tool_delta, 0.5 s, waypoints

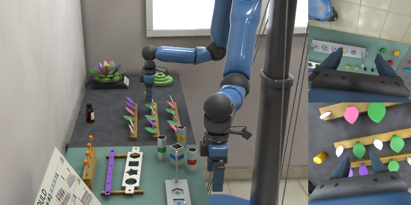R -37 816 1934, -3 100 0, 3 0 -100, 57. L 166 700 1052, 0 100 0, 2 0 -100, 94. Base. Camera 1729, -1 40 92, 100 1 0

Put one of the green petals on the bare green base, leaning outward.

R503499546 L500500500 B500500500
